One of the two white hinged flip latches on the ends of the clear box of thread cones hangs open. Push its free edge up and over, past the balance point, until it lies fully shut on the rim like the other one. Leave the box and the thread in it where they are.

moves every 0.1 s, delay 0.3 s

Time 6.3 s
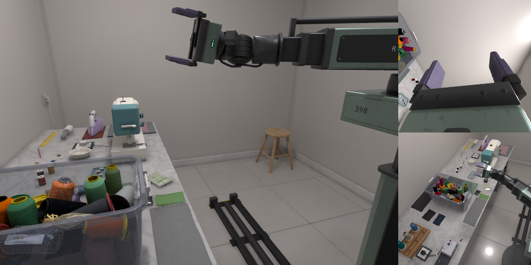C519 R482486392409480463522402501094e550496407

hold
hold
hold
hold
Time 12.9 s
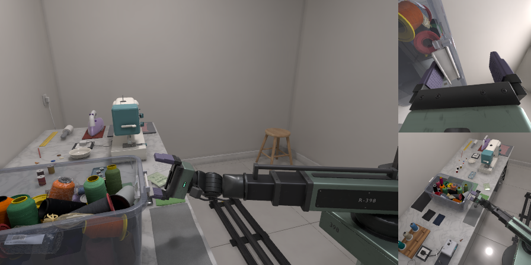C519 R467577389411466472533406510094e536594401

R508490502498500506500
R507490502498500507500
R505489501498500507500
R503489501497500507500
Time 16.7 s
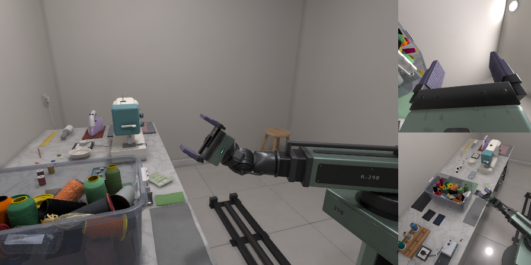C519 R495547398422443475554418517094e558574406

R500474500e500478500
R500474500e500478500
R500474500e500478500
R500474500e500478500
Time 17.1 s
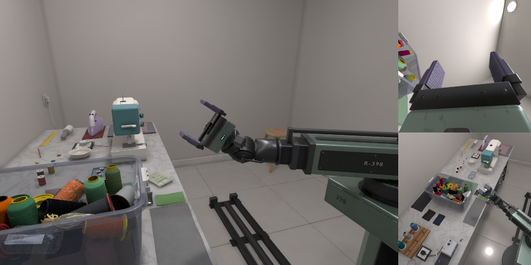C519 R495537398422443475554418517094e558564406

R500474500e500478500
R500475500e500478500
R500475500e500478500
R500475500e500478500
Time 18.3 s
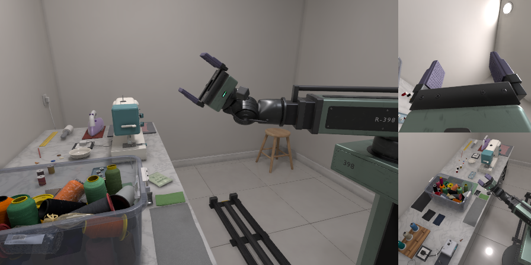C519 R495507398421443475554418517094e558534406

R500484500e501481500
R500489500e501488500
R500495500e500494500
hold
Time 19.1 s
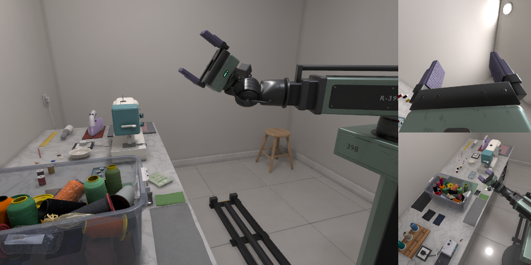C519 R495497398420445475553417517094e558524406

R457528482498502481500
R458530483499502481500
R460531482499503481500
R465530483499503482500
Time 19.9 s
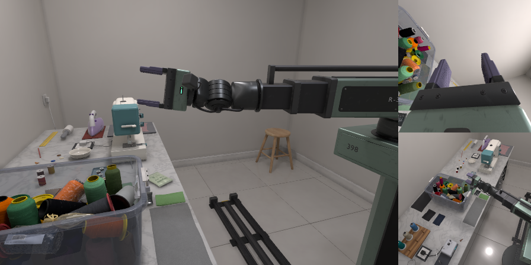C519 R461519383402491483506402518064e534524392

R487514492499501491500
R486516492500501491500
R485519490500501489500
R483521489499502487500
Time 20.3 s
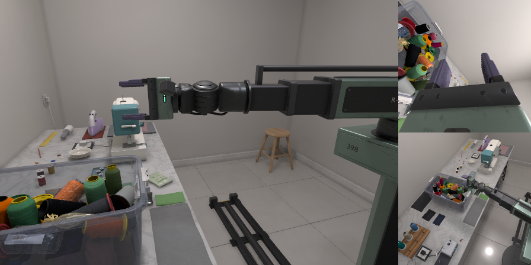C519 R453526379401505485492402519064e526524388

R481524487499503486500
R480527485499503483500
R480529483498503481500
R481529481498503481500
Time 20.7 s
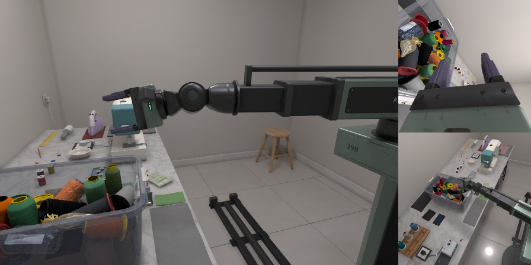C519 R446535373404523487475405520064e518524382

R483528480499503481500
R485528481499503481500
R486527480498502481500
R488525479498502481500
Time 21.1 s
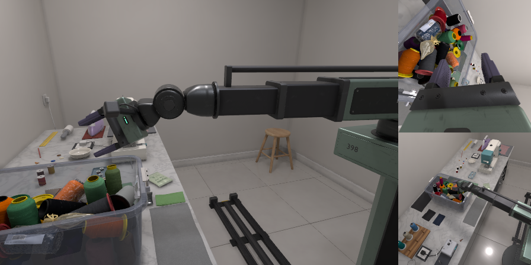C519 R438547365413548491451416524064e505524374

R490524479499503481500
R492522479499503481500
R493520479498502481500
R494519478498502481500
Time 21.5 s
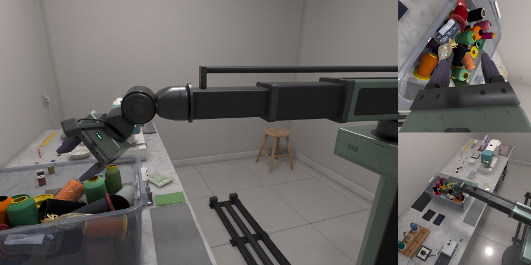C519 R432558356430571493430434528064e491524365

R495517478499503481500
R497515478499503481500
R498513477498502481500
R498510476498502481500
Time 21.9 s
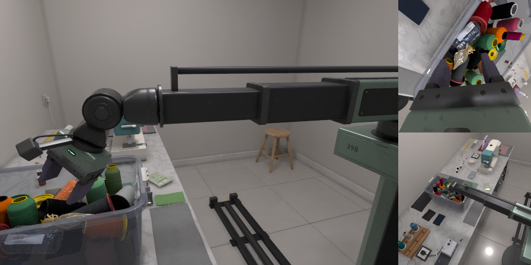C519 R430567347453588494416457532064e477524356

R498508477498503481500
R499506477499503481500
R500503479499502484500
R500501487499501491500
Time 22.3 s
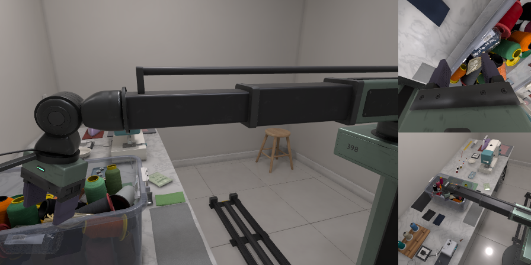C519 R429571336479598493408483536064e463524347

hold
hold
hold
B500496500
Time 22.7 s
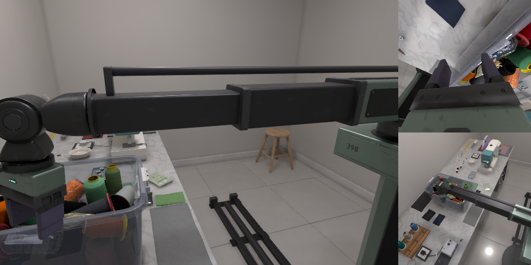C519 R429572331494600492408498538064e456524341

B500486500
B500474500
B500462500
B500452500
B500445500
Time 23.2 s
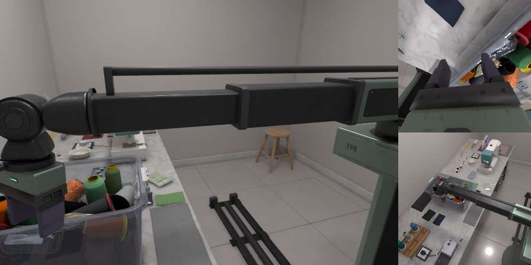C519 R428572334494600492408497538064e454524347

B500440500
B500437500
B500437500
B500440500
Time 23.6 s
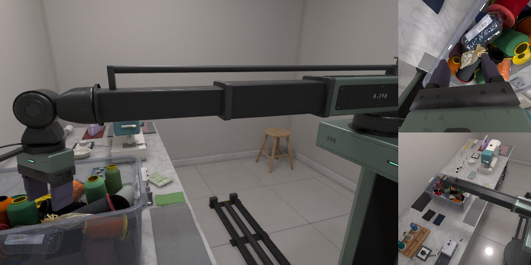C519 R421572355494600492408497538064e447524369

B500445500
B500451500
B500461500
B500472500
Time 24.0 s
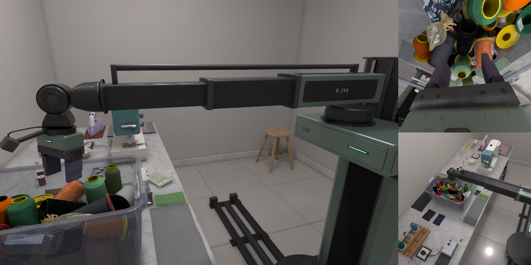C519 R413572381494600492408498538064e439524395

B500484500
hold
hold
R501500496500501500500 B500500500
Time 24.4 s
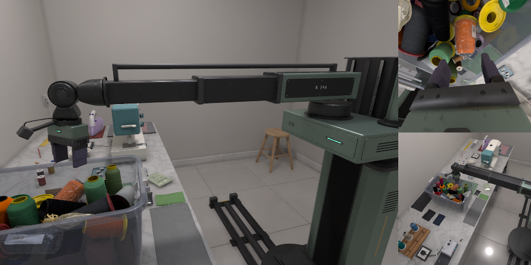C519 R408572396494600492408498538064e435524407

R501500494
R500500496
hold
hold
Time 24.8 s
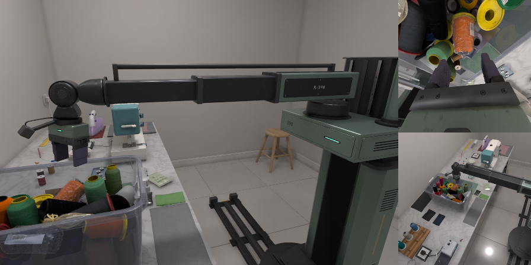C519 R408572396494600492408498539064e435524406

R500500500
hold
R500500501
R500500502500501499500
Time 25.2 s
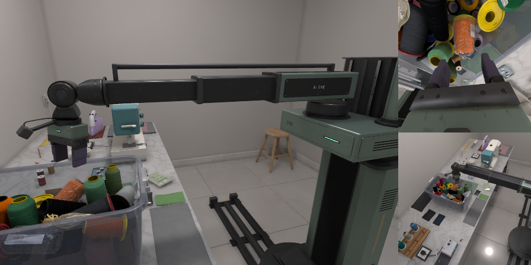C519 R408572395494600492408498539064e435524406

hold
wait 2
R500502500
R500508500e500507499
R500515500e500515499
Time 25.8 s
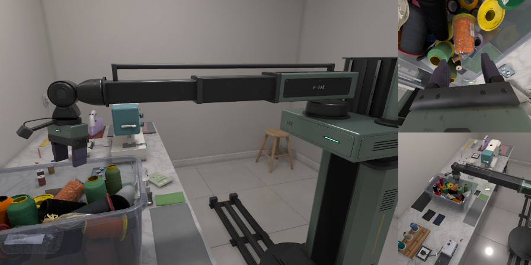C519 R408572396495600492408498540064e435524406

R500522500e500520499
R500528500e500522499
R500529500e500522499
R500528500e500522499
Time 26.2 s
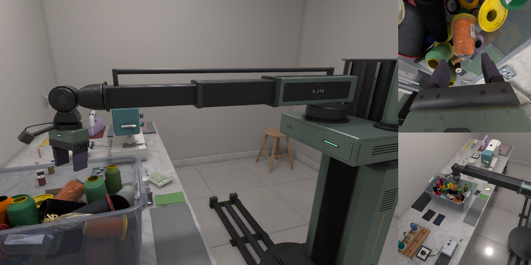C519 R408578396495600492408498540064e435529406

R500528500e500522499
R500528500e500522499
R500528500e500522500
R500524500e500522500
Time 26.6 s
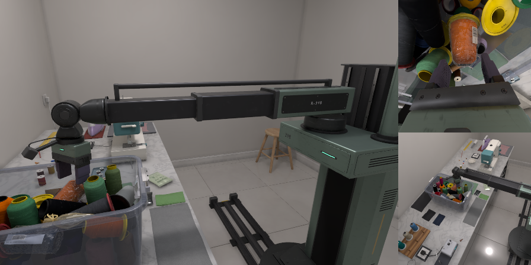C519 R408588395495600492408498540064e435539406

R499516500e501516500
hold
hold
hold
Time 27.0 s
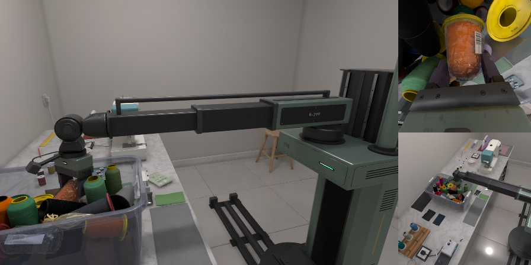C519 R408597395495600492408498540064e435548406

hold
R500500500500500500497
R500500500500500500496
hold
R501500500500500500497
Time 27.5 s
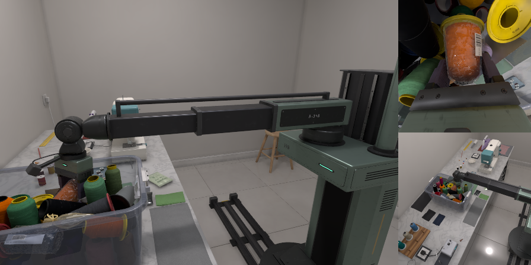C519 R408597395495600492408498540064e435548406

hold
hold
R500500500500499501497
R499499498497499504500
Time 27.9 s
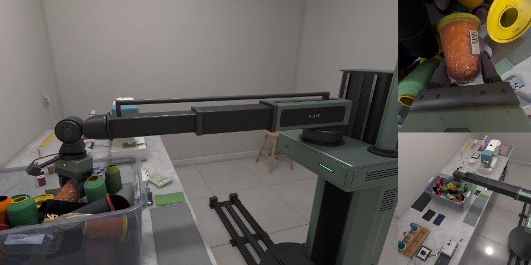C519 R408597396495600492408498540059e435548406

R498497495493498508496
R497496494492497509509
R496495495492497508500
R495495495493497507500
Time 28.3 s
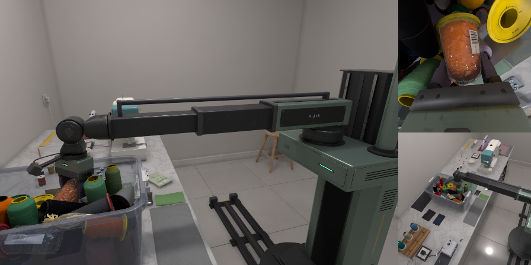C519 R408597395491599489408496539058e437548408

R495495495493496506500
R495496494493496504500
R495496494493497503500
hold
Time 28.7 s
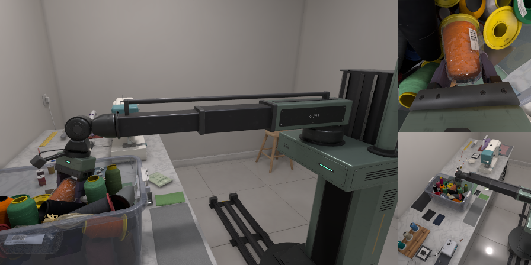C519 R406595392480595477407489535059e440548411

hold
R500500500
hold
hold
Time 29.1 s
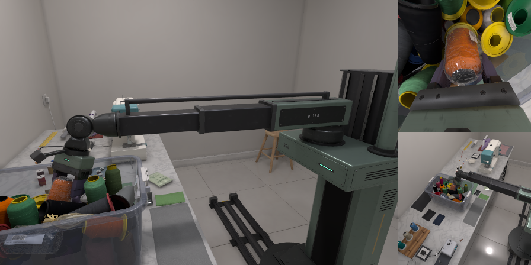C519 R404593391478593469406488533059e440548412

R500496500e500496501
R500490500e500490501
R500486500e500487501
R500489500e500490501
hold
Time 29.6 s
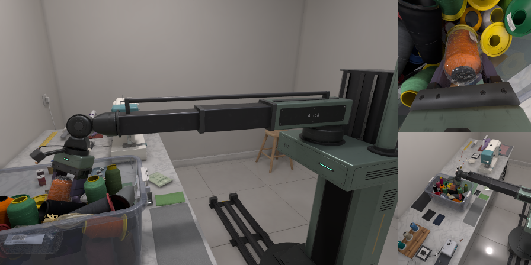C519 R404591391478593469406488533059e439546412

hold
hold
hold
R500502497503498500500
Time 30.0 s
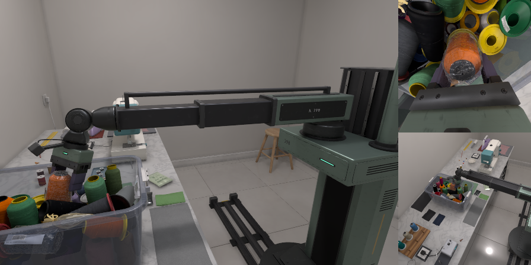C519 R404589391478593469406488533058e439544412

R499503493507497500500
R499504493509497501500
R499503494510498501500
R499503496510498501500
R500502496509498501500
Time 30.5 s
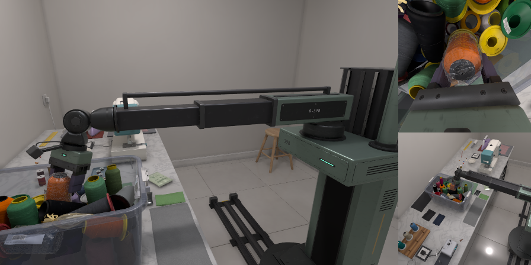C519 R404590389478594475405486529058e439544407

R500501498505498500500
hold
hold
R500500500
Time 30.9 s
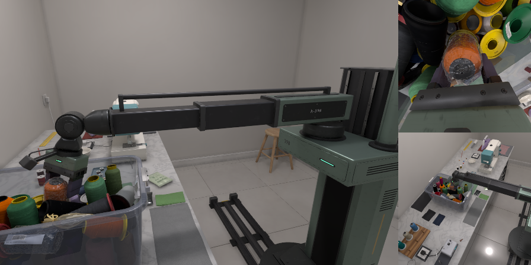C519 R404591387478597487405481524058e439544401

R500500500500500500510
R498500501500501502500
R495499501501501503500
R496499501
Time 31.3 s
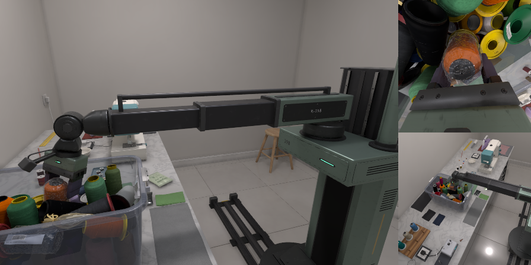C519 R404591387478597488405481523058e438544401

R499499500500500501500
R500500500
R500500500
hold
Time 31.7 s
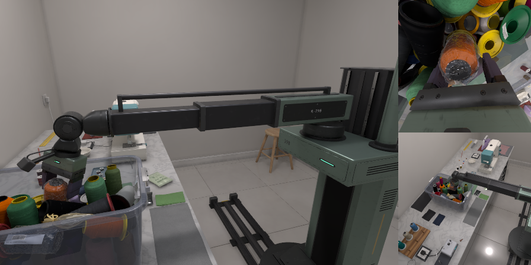C519 R402591387475596489405478524068e438544401

hold
R500498500
R500493500e500493500
R500486500e500486500
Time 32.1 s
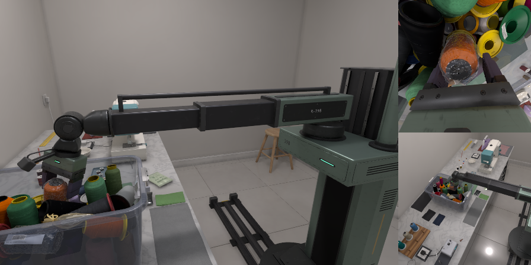C519 R403591387475596489405478524068e439544401

R500478500e501481501
R500473500e502478501
R500471500e502478501
R500472500e501478501
